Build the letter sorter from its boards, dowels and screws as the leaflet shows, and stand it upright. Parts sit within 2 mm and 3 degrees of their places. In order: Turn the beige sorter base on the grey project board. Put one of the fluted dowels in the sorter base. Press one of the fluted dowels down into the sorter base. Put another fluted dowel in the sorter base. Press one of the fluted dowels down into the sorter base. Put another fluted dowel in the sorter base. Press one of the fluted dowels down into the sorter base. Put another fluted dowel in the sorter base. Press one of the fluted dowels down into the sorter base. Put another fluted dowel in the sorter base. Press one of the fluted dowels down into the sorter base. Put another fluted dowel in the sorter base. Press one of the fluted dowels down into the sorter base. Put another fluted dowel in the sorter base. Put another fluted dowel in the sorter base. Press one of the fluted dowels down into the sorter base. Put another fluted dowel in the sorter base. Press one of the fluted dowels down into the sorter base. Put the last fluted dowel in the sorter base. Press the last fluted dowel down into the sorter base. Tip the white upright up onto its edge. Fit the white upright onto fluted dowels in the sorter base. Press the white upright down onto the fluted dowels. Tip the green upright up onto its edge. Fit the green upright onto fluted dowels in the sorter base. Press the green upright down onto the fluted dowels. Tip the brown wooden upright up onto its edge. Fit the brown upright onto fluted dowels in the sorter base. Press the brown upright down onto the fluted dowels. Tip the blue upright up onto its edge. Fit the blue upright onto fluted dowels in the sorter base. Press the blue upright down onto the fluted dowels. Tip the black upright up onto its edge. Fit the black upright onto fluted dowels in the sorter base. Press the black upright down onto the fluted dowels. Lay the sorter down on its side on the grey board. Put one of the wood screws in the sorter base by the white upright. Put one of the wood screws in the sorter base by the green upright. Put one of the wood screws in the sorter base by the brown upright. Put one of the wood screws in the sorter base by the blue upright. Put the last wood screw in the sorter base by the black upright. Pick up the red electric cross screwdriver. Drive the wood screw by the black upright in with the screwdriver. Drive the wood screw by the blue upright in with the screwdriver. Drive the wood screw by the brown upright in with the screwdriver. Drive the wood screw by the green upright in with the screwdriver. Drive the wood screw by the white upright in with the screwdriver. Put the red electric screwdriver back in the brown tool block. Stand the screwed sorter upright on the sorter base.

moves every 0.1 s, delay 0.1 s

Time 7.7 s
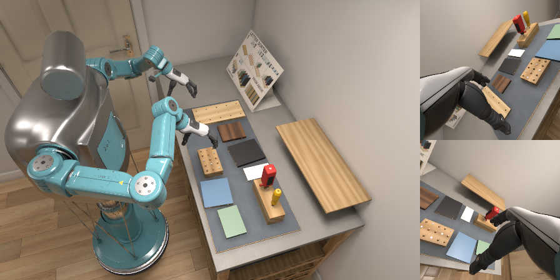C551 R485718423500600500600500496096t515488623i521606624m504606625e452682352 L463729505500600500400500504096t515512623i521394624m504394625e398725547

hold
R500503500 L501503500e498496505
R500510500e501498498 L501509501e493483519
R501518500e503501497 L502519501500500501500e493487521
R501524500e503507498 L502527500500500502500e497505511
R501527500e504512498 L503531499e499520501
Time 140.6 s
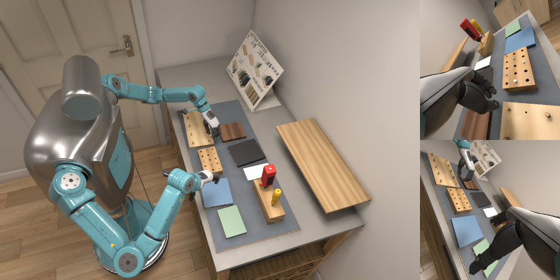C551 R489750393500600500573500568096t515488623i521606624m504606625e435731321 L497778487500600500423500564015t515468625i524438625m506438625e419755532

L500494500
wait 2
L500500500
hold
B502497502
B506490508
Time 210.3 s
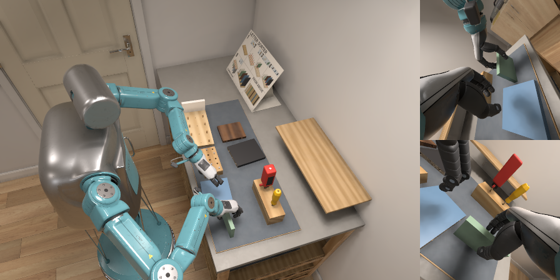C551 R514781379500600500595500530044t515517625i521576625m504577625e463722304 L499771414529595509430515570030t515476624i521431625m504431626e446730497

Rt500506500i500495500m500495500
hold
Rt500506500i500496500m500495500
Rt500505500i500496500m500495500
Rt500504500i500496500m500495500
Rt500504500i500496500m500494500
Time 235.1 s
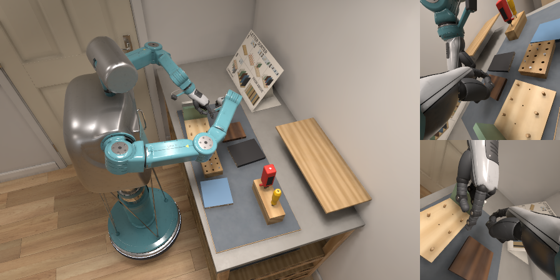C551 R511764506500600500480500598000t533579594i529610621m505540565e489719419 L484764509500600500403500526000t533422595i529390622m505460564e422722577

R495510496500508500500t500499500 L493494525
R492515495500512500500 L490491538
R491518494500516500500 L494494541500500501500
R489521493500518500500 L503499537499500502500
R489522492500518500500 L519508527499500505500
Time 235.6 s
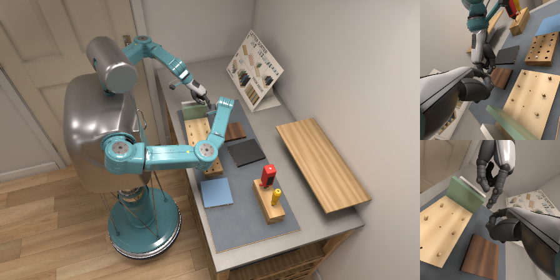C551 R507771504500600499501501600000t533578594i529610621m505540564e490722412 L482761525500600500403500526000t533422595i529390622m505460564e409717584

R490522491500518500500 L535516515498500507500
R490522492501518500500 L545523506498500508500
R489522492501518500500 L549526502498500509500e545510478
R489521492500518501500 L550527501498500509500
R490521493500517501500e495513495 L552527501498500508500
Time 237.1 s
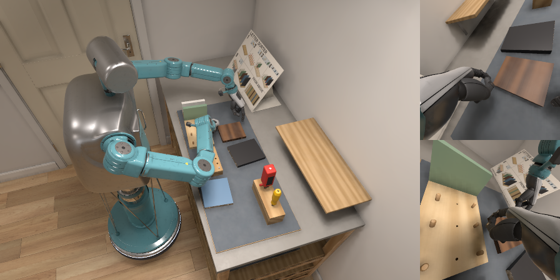C551 R499792497500600500550500587000t533578594i529610621m505540564e486736403 L527789531470595492408473528000t533422595i529390622m505460564e449726550

hold
hold
L500499500
R500499501 L499499501
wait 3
R500502500 L501502499
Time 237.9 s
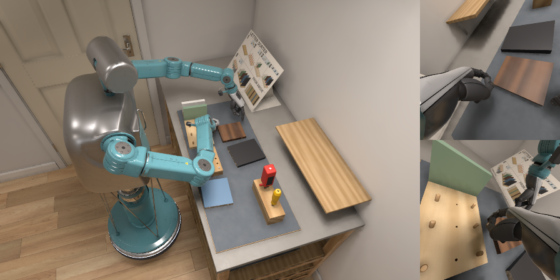C551 R499792497500600500550500587000t533578594i529610621m505540564e486736403 L527789531470595492408473527000t533422595i529390622m505460564e449726551

R500504500 L501504498
R500507500 L501506498
R500509500500501499500 L501508498
R499510500 L501509499
R499510500500500500500 L500509499
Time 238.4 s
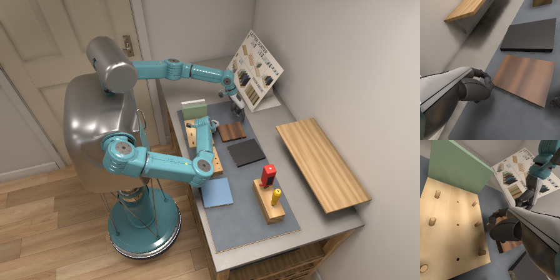C551 R499795497500600500551500586000t533578594i529610621m505540564e485738404 L527792530470595492408473527000t533422595i529390622m505460564e449727549

R500508500 L500507500
R500505500 L500505500
R500502500
L500501500
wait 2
R503500501 L497500499
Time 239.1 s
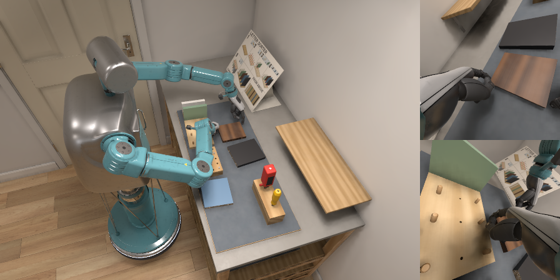C551 R499798497500600500550500586000t533578594i529610621m505540564e484739404 L527794530470595492408473527000t533422595i529390622m505460564e450728547

R507500502 L494500498
R507500502 L493501499
R504500501 L496500499
Ri499501500 L498500499
R502499500
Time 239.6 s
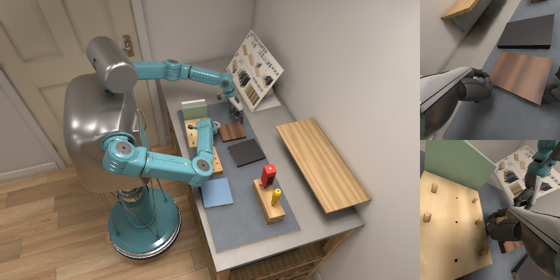C551 R501798498500600500550500587000t533578594i530608622m505540564e484739405 L525794530471595492407474527000t533422595i529388621m505460564e448729551

R502497499i498502500 L499497499i501503501
R502493499i498503499 L499493499i501504501
R502488499 L500488499
R502484499i497504498 L500485499i501506502
R502480499i497505498e506489497 L500481499
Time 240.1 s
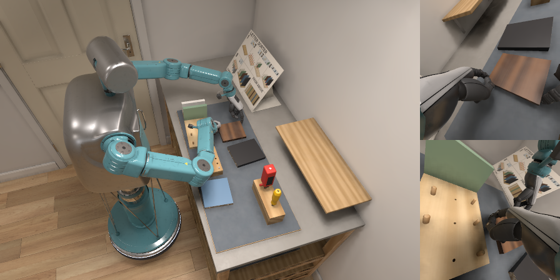C551 R501796498500600500550500587000t533578594i530607622m505540564e485738404 L525792529470595492407474527000t533422595i528388620m505460564e447728552

R502477497e507487496 L500478497i501506502
R503477495e507487494 L500477495e502487505
R504478493i498505498 L501478492i501507502
R505479490i498506498 L502480490i501507503
R505481488 L502482487i502507503
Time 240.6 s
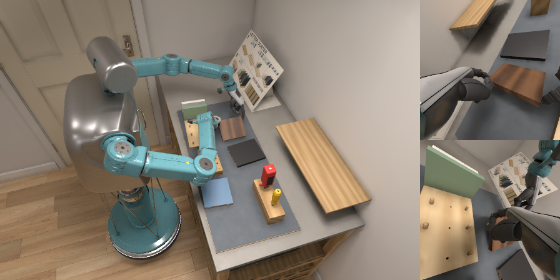C551 R501785496500600500550500587000t533578594i529608622m505540564e488732402 L526781527471595492407474527000t533422595i528389620m505460564e448723554

R506483484 L503484483
R508486480501502500500 L504486479501501501500
R509492476506502501500 L505488474506501502500
R509497474510501503500i497505498 L506490472510501503500
R509499476508501502500 L505493475i502508502
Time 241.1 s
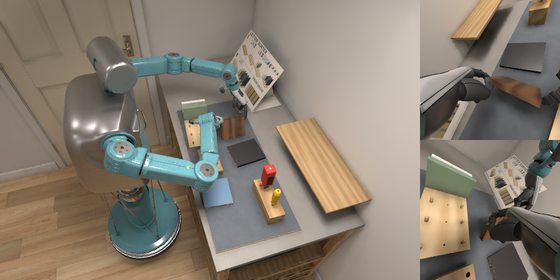C551 R503778487499600503550497587000t533578594i529609622m505540564e489729391 L528773519470595495408472526000t533422595i529389621m505460564e452719549

R508499481 L504497480503501501500
R506499487 L502499486
R505499489 L501500488500501501500i501508503
R505500491i496505498 L501501491
R505500494 L500501493
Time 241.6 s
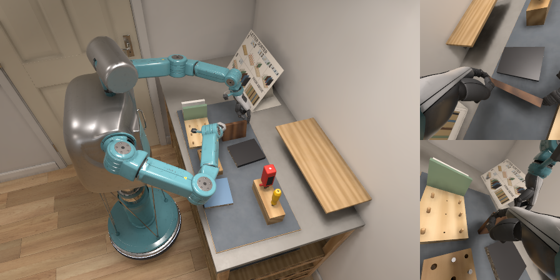C551 R505778479498599510549492587000t533578594i529610622m505540564e487730380 L530771510468595502408468523000t533422595i529389621m505460564e457716541

R503500497 L499500496
Li501509503
Ri496506498
hold
hold
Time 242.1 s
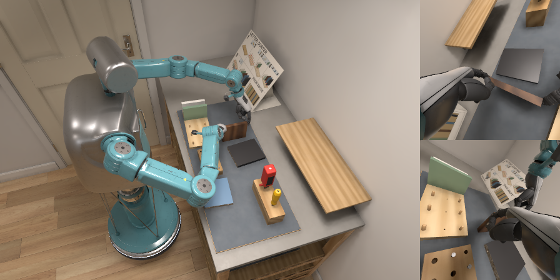C551 R506778477498599510549492587000t533578594i529610622m505540564e487730378 L531771508468595502408468523000t533422595i529390621m505460564e457716540

Ri496506497
Ri496507497 Li501509502
Ri496506497 L499501499
R502499499
L500501499
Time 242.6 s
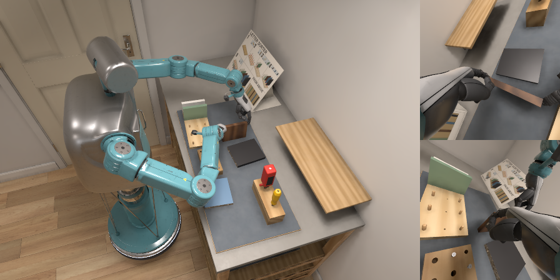C551 R506778477497599510549492587000t533578594i529611621m505540564e487730378 L531771508468595502408468523000t533422595i528390621m505460564e457716539

R501499499i496505498 L501500499i502509503
R500499499 L501500499
R500499499 L501500499
R500499499i498504498 L501500500i501505502
R500499499 L501500500i501504501
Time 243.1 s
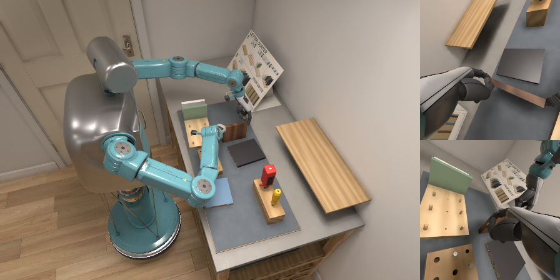C551 R505778477498599510550492586000t533578594i527611621m505540564e487730378 L532771508468595502408468524000t533422595i529394623m505460564e458716538

R499500499i499503498 L502500500
R497499499i500502499 L503500500i500503501
R495499498 L506499501i500501500
R492498498i501499501e500497497 L508497502
R492491498i502497502 L508489502i499495498
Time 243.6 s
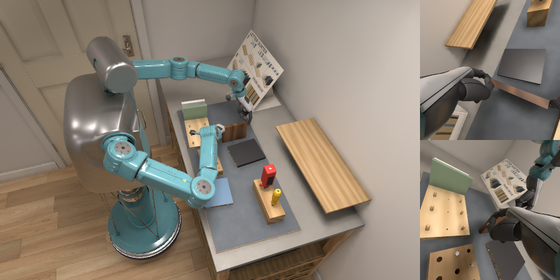C551 R504777476498599510551492586000t533578594i527614619m505540564e486730377 L533771508467594502409468524000t533422595i530397624m505460564e459715535

R494480499i502497502 L506480501i499494498
R496475499i501497501 L504476501i499495499
R497476499 L502476501
R498484499 L501483500i500499500
hold
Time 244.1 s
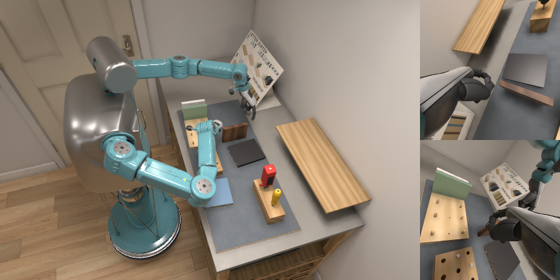C551 R501768475498599510551492586000t533578594i528609622m505540564e488725376 L536762509467595502409468525000t533422595i529390622m505460564e461710532

R500499500 L501499500
hold
hold
hold
hold
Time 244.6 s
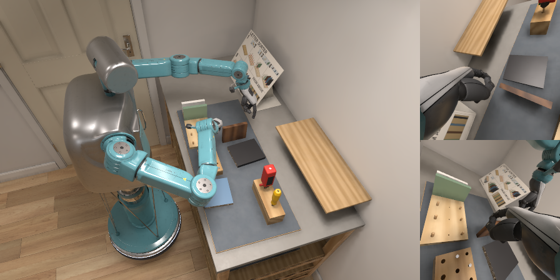C551 R501766475498599510551492586000t533578594i528609621m505540564e488725376 L537760509467594502409468524000t533422595i529390622m505460564e461709531

Lt499511512i498501501m500501508
Lt494540529i496502502m500494535
Lt488567529i494505502m499469554
Lt487571515i494504501m498436548
Lt488549502i497502501m499442525
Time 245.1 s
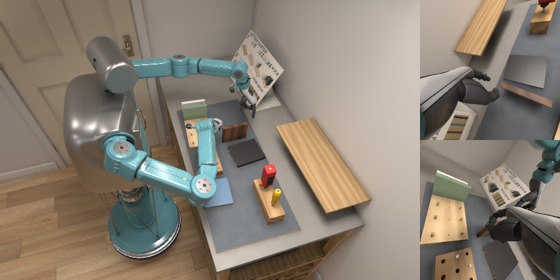C551 R501766475498599510551492586000t533578594i528609621m505540564e488725376 L537760509467595502409468524020t528458623i525392623m505454601e461709531

Lt492527497
Lt496513497m500487499
hold
hold
Rt500499502
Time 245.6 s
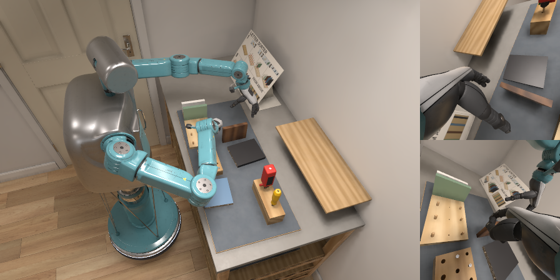C551 R501766475498599510551492586000t533578594i528609621m505540564e488725376 L537760509467594502409468524096t516511623i522394624m504394625e461709531

Rt499485515i498499501m500499512
Rt494455531i495498502m500510540
Rt489429528i494497502m499541556
Rt486430513i495497502m499564544
Rt487452499m499555519
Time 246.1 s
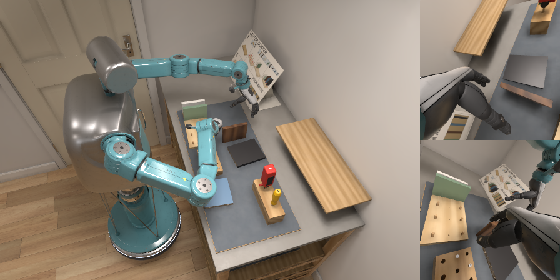C551 R501766475498599510551492586047t525523627i523607623m506563617e488725376 L537760509467594502409468524096t515512623i522394624m504394625e461709531

Rt492476495
Rm500510499
hold
hold
hold
hold
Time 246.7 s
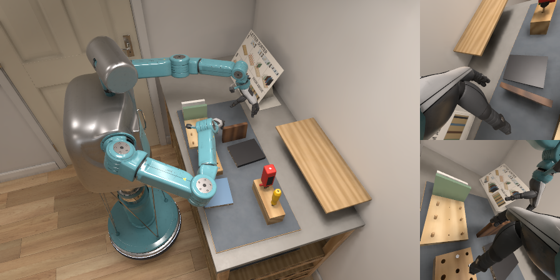C551 R501766475498599510551492586096t515488623i521606624m504606625e488725376 L537760509467594502409468524096t515512623i522394624m504394625e461709531

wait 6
Rt500508501i500494501m500497500 L499500499499502499500t500498501i500502501m500502500
Rt500514501i500489501m500492500 L498501498499506498500t500493501i500507501m500508500
Rt500517501i500486500m500487500 L496502496498511497500t500488501i500511501m500512500
Rt500514500i500488500m500487500 L495502493497514496500t500487501i500513500m500512500
Rt500514500i500488500m500488500 L494502492497516495500i500511500m500512500e495504515
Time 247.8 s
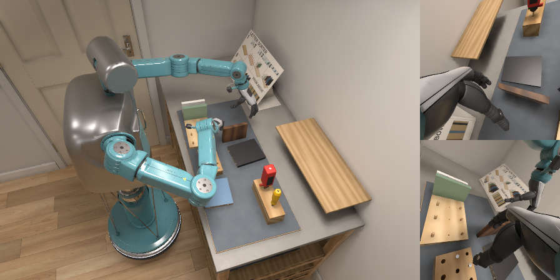C551 R501766475498599510551492586075t515503624i521592625m504595625e488725376 L536760508471596503411472535085t515504624i521405626m504404625e460710534

Rt500513500i500487500m500488500 L493502491497518495500i500511500m500512500
Rt500512500i500488500m500488500 L493502492497519495500t499497498i500512500m500512500
Rt500510500i500488500m500488500 L494502492496518495500t499492499i500510500m500511500
Rt500507500i500495500m500488500 L494502492496518496500t500490500i500505500m500505500
Rt500501500i500495500m500495500 L493502492497518496500t500494500i500501500m500501500
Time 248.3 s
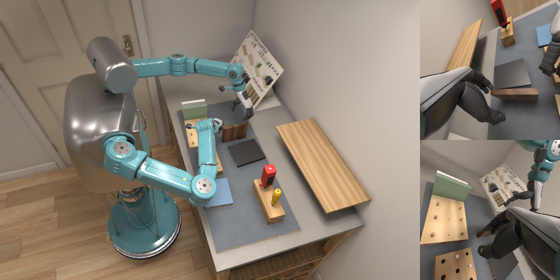C551 R501766475498599510551492586038t515521624i521573625m504576625e488725376 L533761504482598505425483564054t515491624i521422626m504422625e457713540

Rt500502500i500497500m500495500 L493502492497519495500t500496500i500505500m500503500
Rt500501500i500498500m500499500 L494502492496518495500t500499500i500501500m500502500
Rt501508498i500494499m500497499 L493503492496518495500m500501500
Rt500500501i500499500m499500500 L494502492497518495500t501491499i500504499m500502499
Rt500506499i500495499m500497500 L494503493497518495500t500498500i500499500m500499500
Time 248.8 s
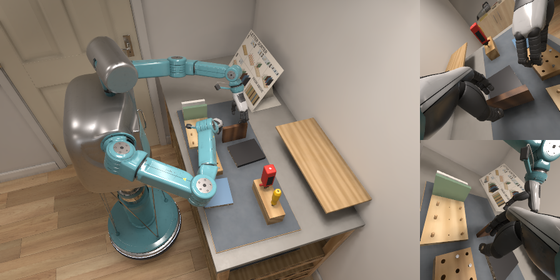C551 R501766475498599510551492586027t516527623i521567625m504570625e488725376 L530763499493600504450493586047t515486625i521424626m504424625e456717541

Rt499497501i500502501m500500501 L494504493497517496500t500496500i500501500m500501500
L495506494497513497500t500501500i500497500m500499500
L497508496498509498500m500499500
Rt500499500 L498509498499505499500
L499507499
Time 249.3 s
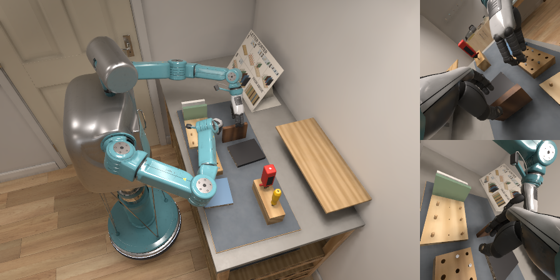C551 R501766475498599510551492586030t515524624i521569626m504569626e488725376 L527766496500600500471500596044t515483624i521424625m504424625e456721540

L500504500
hold
hold
hold
L500502500
L500505499500501500500
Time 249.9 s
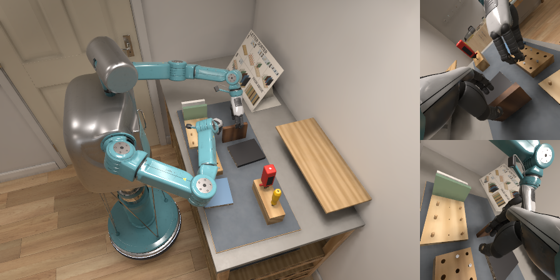C551 R501766475498599510551492586029t515525624i521569626m504569626e488725376 L527767496500600500472500596044t515483624i521424625m504424625e456722540

L500510499
L500513499501501500500
L500514500
L500513500
L500510500
